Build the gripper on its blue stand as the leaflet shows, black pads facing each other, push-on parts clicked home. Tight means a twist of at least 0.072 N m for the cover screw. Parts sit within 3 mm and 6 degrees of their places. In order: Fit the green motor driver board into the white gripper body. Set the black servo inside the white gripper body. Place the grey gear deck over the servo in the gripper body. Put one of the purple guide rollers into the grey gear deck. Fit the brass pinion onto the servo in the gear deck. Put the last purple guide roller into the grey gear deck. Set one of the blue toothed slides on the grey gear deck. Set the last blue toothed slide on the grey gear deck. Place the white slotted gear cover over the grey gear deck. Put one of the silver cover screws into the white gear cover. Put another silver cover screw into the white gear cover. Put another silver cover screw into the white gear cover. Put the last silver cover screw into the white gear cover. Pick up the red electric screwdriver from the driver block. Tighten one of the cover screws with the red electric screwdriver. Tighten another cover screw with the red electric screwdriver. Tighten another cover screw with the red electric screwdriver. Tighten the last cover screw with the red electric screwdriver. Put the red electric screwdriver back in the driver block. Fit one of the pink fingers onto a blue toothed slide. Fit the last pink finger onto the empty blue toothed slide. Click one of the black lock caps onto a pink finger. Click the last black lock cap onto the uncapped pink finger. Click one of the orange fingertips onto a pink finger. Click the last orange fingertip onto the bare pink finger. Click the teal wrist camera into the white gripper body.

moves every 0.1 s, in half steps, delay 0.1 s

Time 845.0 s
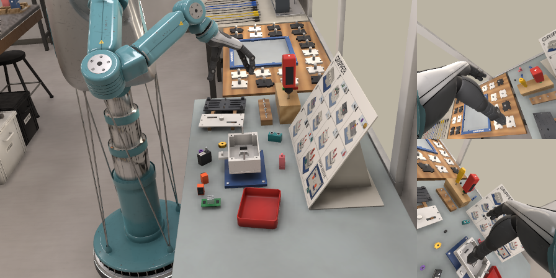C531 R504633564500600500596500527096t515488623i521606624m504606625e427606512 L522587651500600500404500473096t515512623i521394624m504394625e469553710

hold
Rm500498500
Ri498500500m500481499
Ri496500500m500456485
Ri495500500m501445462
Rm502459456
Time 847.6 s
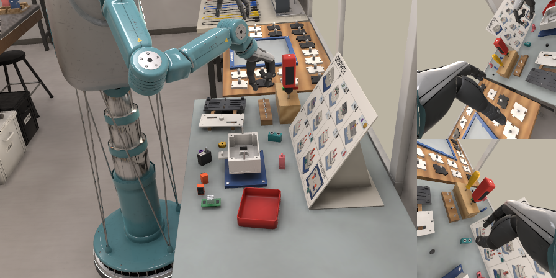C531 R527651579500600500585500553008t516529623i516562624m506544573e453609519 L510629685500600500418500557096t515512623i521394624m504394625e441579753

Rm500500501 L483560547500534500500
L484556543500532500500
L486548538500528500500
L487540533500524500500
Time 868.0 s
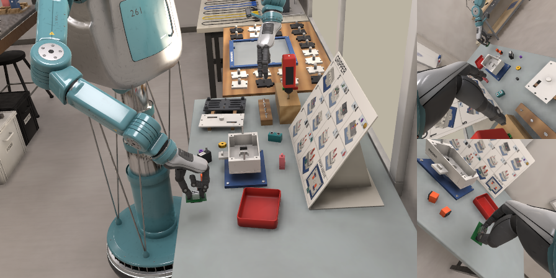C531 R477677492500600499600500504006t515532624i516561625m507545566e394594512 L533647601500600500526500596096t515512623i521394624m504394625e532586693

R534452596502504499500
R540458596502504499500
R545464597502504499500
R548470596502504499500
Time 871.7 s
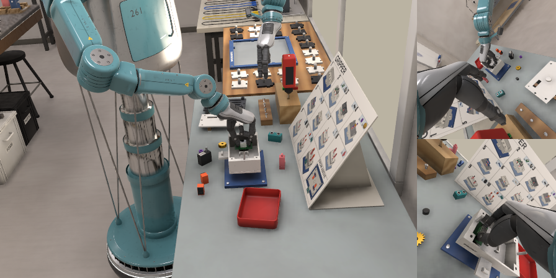C531 R510683549502600502600498494004t516533624i516560625m507545564e421608527 L533647601500600500526500596096t515512623i521394624m504394625e532586693

R500522500
R498528501
R498528499
hold
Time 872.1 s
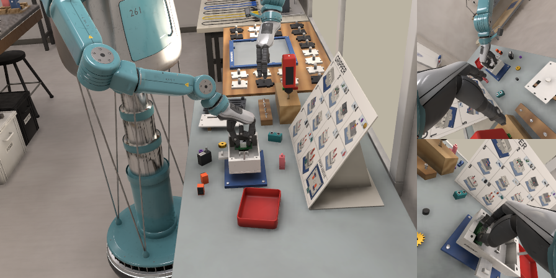C531 R510683549502600502600498494004t516532624i516559624m507545563e421607527 L532647601500600499526500596096t515512623i521394624m504394625e532586693

hold
R498516499t501515495i502486495
R498506499t501513496i501489496
R498500501t501510497i501490497
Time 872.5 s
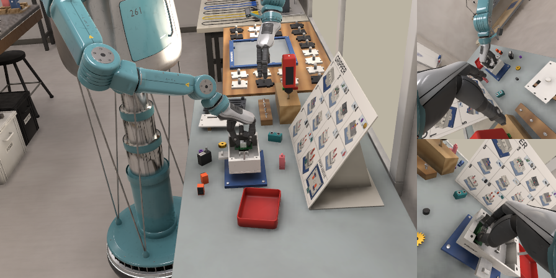C531 R510683549501600502600499494005t516533624i516560624m507545563e421607527 L533647601500600500526500596096t515512623i521394624m504394625e532586693

R500496500t500509498i501491498
R500492500t500508498i501492498
R500490500t500507498
hold
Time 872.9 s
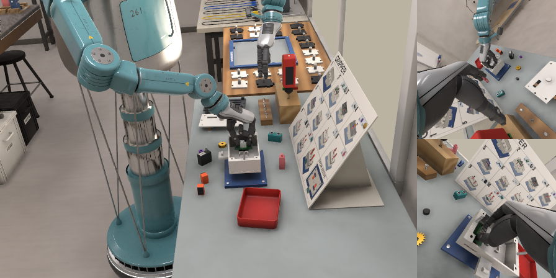C531 R510682549502600502600498494005t515533624i515561625m507545563e421607526 L533647601500600500526500596096t515512623i521394624m504394625e532586693

Rt501506498i502492497
hold
Ri501493498
Rt500506499
R500500500
Rt500504499i501495498
R500502500t500502499i500498499
Rt500500499i500501500
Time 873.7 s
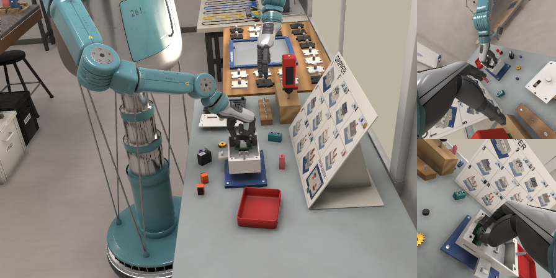C531 R510682549502600502600498494006t515531624i516561625m507545563e421607526 L533647601500600500526500596096t515512623i521394624m504394625e532586693

Rt500499499i500502500
Rt500498500i500502500
Ri500502500
hold
Ri500502500m500499504
Rt500499500m500499506
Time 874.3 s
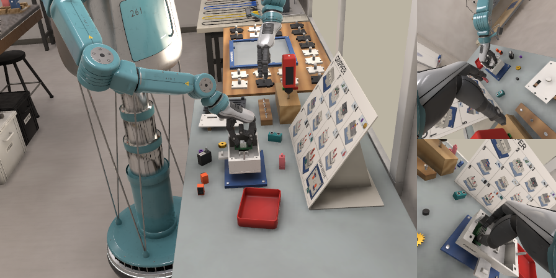C531 R510682549502600502600498494010t515529624i516564625m507544564e421607526 L533647601500600500526500596096t515512623i521394624m504394625e532586693

Ri499502500m499500507
hold
R500496500m500500502
R500478500m500500502
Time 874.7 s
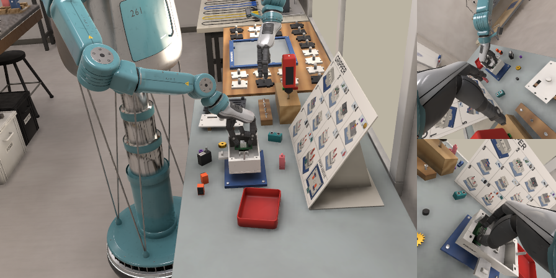C531 R510682549502600502600498494012t515528624i515566625m506544570e421607526 L533647601500600500526500596096t515512623i521394624m504394625e532586693

R500458500t500499500m500500502
R498442501500502500500m500500502
R496438501501506502500t500495500i500504500m500500502
R482450501501516502500t500494501i500505501m500500502
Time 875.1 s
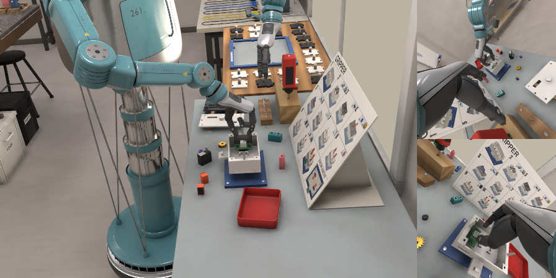C531 R509671548502600502600498492014t515527624i515567625m507543572e419603523 L533647601500600500526500596096t515512623i521394624m504394625e532586693

R466468504501526502500i500504500m500500502
R452486506498532501500
R445494506498536501500e469514495
R444502507499536502500e472514498
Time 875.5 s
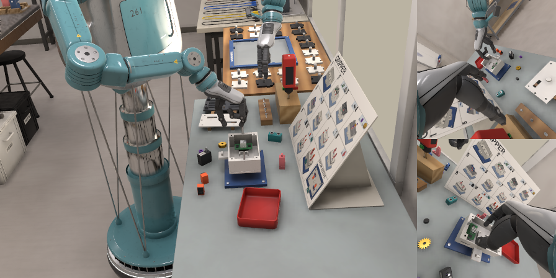C531 R500666550502600501595499470020t515522625i515571625m507543574e413604521 L533647601500600500526500596096t515512623i521394624m504394625e532586693

R445508506501536502500e473518502
R445514506501536502500
R445518506499536502500
R449524505498534501500
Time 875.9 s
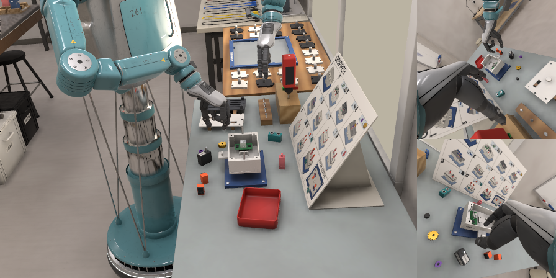C531 R488668551501600501584500445020t515522625i515571625m507543574e407609522 L533647601500600500526500596096t515512623i521394624m504394625e532586693

R456532505498534501500
R464538505499532502500
R474540504501530502500
R486538502501526502500
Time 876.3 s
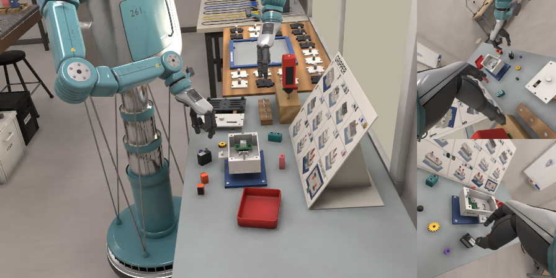C531 R480676552501600500568500427020t515522625i515571625m507543574e405616527 L533647601500600500526500596096t515512623i521394624m504394625e532586693

R494534502499520502500
R498532501498512501500e509512514
R498528501
R500516500
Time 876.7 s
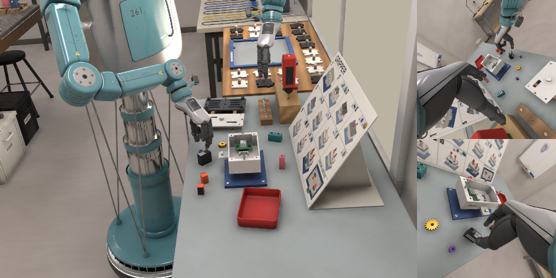C531 R479683552500600500561500420020t515522625i515571625m507543574e406619530 L533647601500600500526500596096t515512623i521394624m504394625e532586693

hold
hold
hold
R502516499
R502532499
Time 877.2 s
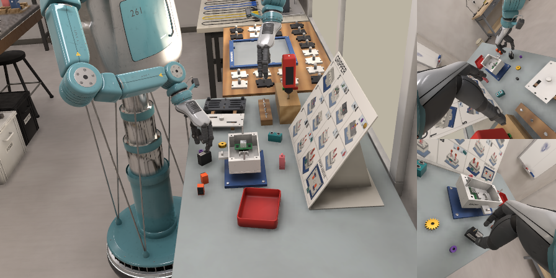C531 R479684552500600500561500421020t515522625i515571625m507543574e406620531 L533647601500600500526500596096t515512623i521394624m504394625e532586693

R502540499
R501538498
R500528500
R498516501502500499500
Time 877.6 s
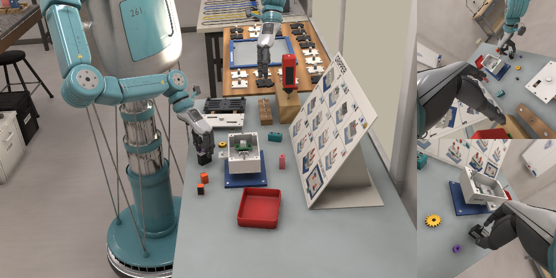C531 R480692552500600500561500421020t515522625i515571625m507543574e406622533 L533647601500600500526500596096t515512623i521394624m504394625e532586693

R500506500
hold
hold
Rt500505500i500498501
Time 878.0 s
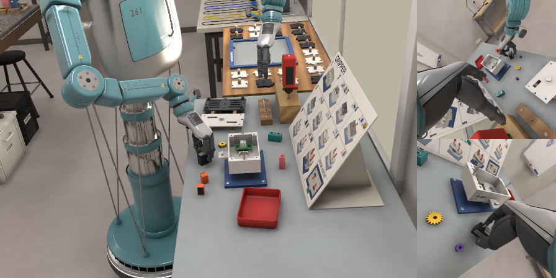C531 R480693552500600501561500420020t515522625i515571625m507543574e406622533 L533647601500600500526500596096t515512623i521394624m504394625e532586693

Rt500507500i500496501
Rt500507500i500495500
Rt500506500i500492500
Rt500505500i500493500
Rt500505500i500493500
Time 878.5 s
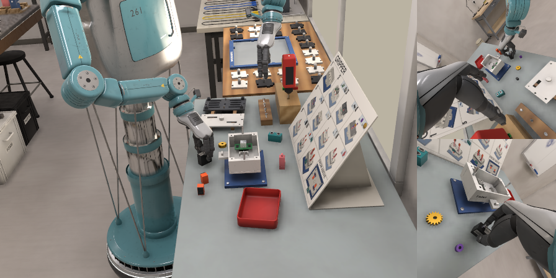C531 R480693552500600501561500421010t515529625i515566626m507543574e406622533 L533647601500600500526500596096t515512623i521394624m504394625e532586693

Rt500501499i500496499
Rt501505498i501493498m500500499
Rt501507497i502492497m500500497
Rt501508498i501493498
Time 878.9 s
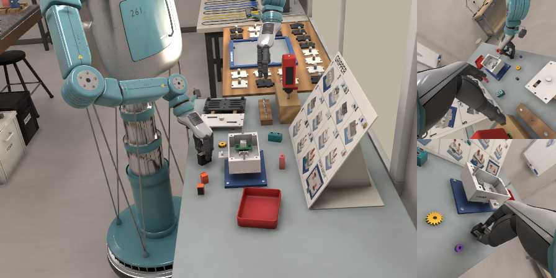C531 R480693552500600500561500420007t515530624i515562626m507544574e406622533 L533647601500600500526500596096t515512623i521394624m504394625e532586693

Rt501508498i501493498m500500497
Rm500500497
Rm500500497
R500496500
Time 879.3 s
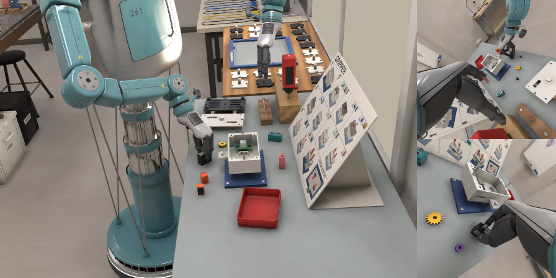C531 R480693552500600501561500420007t515531624i515562626m507544570e406622533 L533647601500600500526500596096t515512623i521394624m504394625e532586693

R500476500m500500497
R499454498500498500500e502482480
R503440495500486500500
R508434491500474500500m500501498
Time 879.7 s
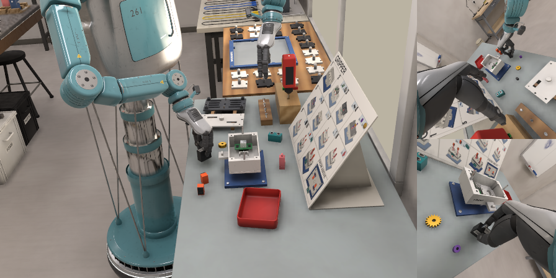C531 R480687552500600501562500422007t515531624i515562626m507544567e405619529 L533647601500600500526500596096t515512623i521394624m504394625e532586693

R516430485500466500500
R525432478501464502500
R534438475501462502500
R542444474500462500500e509448468
